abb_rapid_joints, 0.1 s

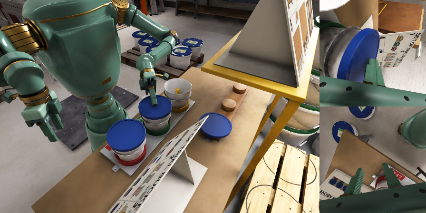R joints 116 80 -107 131 122 -110 40, 371 -361 1016, 9 -9 -99, -71 69 -13, 46. L joints 64 31 -85 117 15 -58 -7, 508 -28 967, 71 -59 -38, 29 -24 93, 0. Torso joints 327. Base. Camera 856 -422 1432, -46 57 -68, 80 60 -4
T_ROB_R: MoveAbsJ [116.1,80.1,-106.5,131.0,121.6,-109.8,40.0], vmax, fine, tool0;
T_ROB_R: g_MoveTo 46.0;
T_ROB_L: MoveAbsJ [64.5,31.4,-85.4,116.9,15.5,-57.6,-7.0], vmax, fine, tool0;
T_ROB_L: g_MoveTo 0.0;
Set_torso [326.7];
Set_base [0.0,0.0,0.0];

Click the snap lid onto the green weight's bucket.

T_ROB_R: MoveAbsJ [116.0,79.9,-106.5,130.6,121.5,-109.6,39.6], vmax, fine, tool0;
T_ROB_L: MoveAbsJ [63.1,30.9,-85.8,115.0,13.6,-55.8,-7.1], vmax, fine, tool0;
Set_base [0.1,0.2,0.0];
